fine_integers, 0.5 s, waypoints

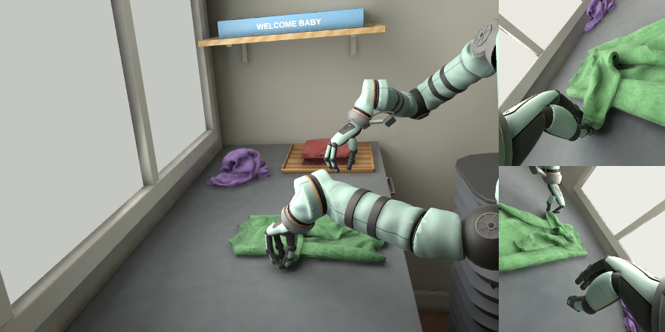R 445 -130 892, 1 0 -100, 91 42 0, 22, tips 13 22 104, 18 57 106, 3 56 105. L 568 186 799, 0 0 -100, -87 49 0, 0, tips 11 -31 105, 18 -42 106, 2 -38 105. Base. Camera 438 987 1290, 21 -92 -32, -98 -19 -9
44495,-12998,89156,16926,26410,40,2209,1278,2185,10443,1758,5668,10556,313,5640,10532,56779,18643,79873,-15810,27126,17,0,1134,-3073,10511,1783,-4226,10552,232,-3769,10506,0,0,0

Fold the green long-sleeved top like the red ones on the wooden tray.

44423,-12986,89134,17102,26291,54,2238,1282,2171,10439,1760,5645,10585,268,5590,10506,56425,18370,82273,-16139,26947,14,56,1474,-5479,9462,1590,-2605,9784,442,-3110,10115,-22,8,7
